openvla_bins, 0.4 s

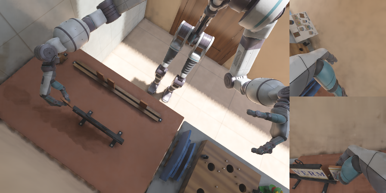R -421 27 831, 48 66 59, -59 73 -34, 4, tips 21 42 152, 30 66 154, 6 68 154. L 422 132 606, -99 8 -12, -10 -98 18, 119, tips 21 13 152, 30 -130 154, 6 -130 154. Base. Camera 977, 15 -35 -92

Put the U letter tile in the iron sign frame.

144 139 126 128 128 128 0 128 128 128 128 128 128 128 128 128 128 128 128 128 128 128 255 128 128 128 128 128 128 128 128 128 128 128 128
